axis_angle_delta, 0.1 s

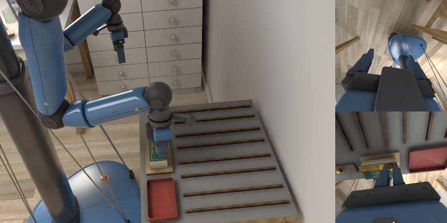R 303 -310 77, 0 0 -100, -17 -99 0, 14. L 281 280 90, 0 0 -100, 0 -100 0, 94. Base. Camera 143 -1017 880, 19 73 -66, 95 -29 -5

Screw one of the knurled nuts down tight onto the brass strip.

right position: 0.0 0.0 0.0; rotation: -0.44 0.61 -0.66 0.1; gripper: 2.1
left position: 0.0 0.0 0.0
base: 0.0 0.0 0.0
